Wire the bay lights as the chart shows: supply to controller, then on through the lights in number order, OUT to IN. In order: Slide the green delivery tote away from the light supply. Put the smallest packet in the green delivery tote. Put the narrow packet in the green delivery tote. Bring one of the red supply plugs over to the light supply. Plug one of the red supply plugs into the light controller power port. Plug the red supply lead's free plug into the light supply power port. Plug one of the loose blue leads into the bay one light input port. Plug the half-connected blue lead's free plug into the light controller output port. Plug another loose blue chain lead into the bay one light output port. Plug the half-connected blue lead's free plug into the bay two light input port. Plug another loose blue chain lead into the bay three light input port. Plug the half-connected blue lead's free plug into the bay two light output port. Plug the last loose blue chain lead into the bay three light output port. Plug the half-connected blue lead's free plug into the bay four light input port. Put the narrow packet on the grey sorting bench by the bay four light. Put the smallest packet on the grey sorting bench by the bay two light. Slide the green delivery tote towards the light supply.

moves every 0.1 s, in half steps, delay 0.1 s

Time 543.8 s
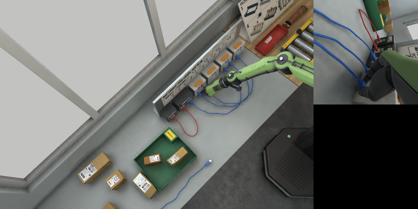C569 R514893411463581545424501435002t515536624i516560626m506545563r490543555e603804403

R497498505
R500500504501500503500
R498500503
hold
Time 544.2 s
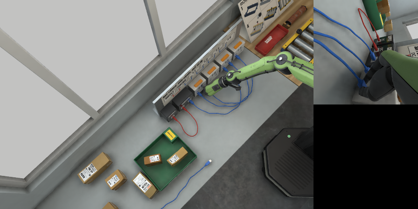C569 R513893412462581544424500435002t515536624i516560626m506545563r490543555e603805402

hold
hold
Rt503528487i504473488m500500501r500500501
R502498504t505538480i507464481
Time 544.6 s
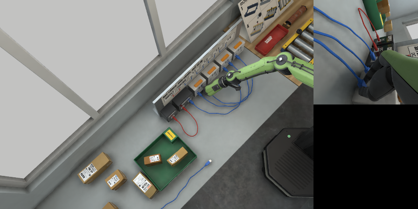C569 R513893412462581544424500435002t516536624i516560626m506545563r490543555e603805402

Rt505538479i507463479
R502500504m500500499
R499502506r500500499
R498500508
